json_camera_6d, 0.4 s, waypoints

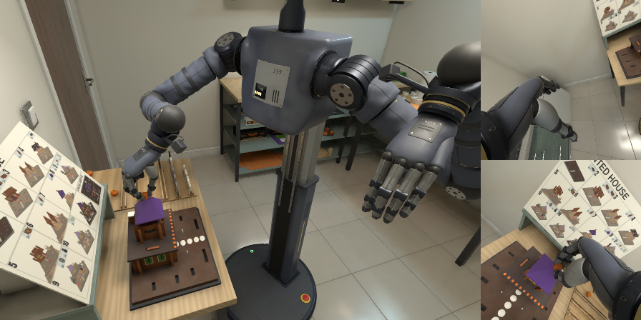R -264 93 735, -3 84 54, -85 26 -45, 7, tips 15 33 124, 24 56 126, 7 55 125, -10 43 56, -22 41 51. L 250 55 458, -3 84 54, 73 -34 58, 96, tips 15 12 123, 21 -106 124, 4 -106 125, -13 -107 122, -28 -104 102. Base. Camera 731, 3 -84 -54
{"right": {"position": [-0.264, 0.093, 0.735], "rotation": [0.518, 0.471, -0.714, -0.855, 0.260, -0.449], "gripper": 0.007, "thumb": [0.015, 0.033, 0.124], "index": [0.024, 0.056, 0.126], "middle": [0.007, 0.055, 0.125], "ring": [-0.010, 0.043, 0.056], "little": [-0.022, 0.041, 0.051]}, "left": {"position": [0.250, 0.055, 0.458], "rotation": [-0.678, -0.412, 0.610, 0.735, -0.344, 0.584], "gripper": 0.096, "thumb": [0.015, 0.012, 0.123], "index": [0.021, -0.106, 0.124], "middle": [0.004, -0.106, 0.125], "ring": [-0.013, -0.107, 0.122], "little": [-0.028, -0.104, 0.102]}, "base": [0.000, 0.000, 0.000]}

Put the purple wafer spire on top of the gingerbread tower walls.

{"right": {"position": [-0.265, 0.096, 0.737], "rotation": [0.517, 0.478, -0.710, -0.855, 0.251, -0.453], "gripper": 0.000, "thumb": [0.016, 0.045, 0.120], "index": [0.022, 0.049, 0.123], "middle": [0.006, 0.049, 0.122], "ring": [-0.010, 0.042, 0.056], "little": [-0.021, 0.041, 0.051]}, "left": {"position": [0.250, 0.055, 0.458], "rotation": [-0.677, -0.412, 0.610, 0.735, -0.344, 0.584], "gripper": 0.096, "thumb": [0.015, 0.012, 0.123], "index": [0.021, -0.106, 0.124], "middle": [0.004, -0.106, 0.125], "ring": [-0.013, -0.107, 0.122], "little": [-0.028, -0.104, 0.102]}, "base": [0.000, 0.000, 0.000]}
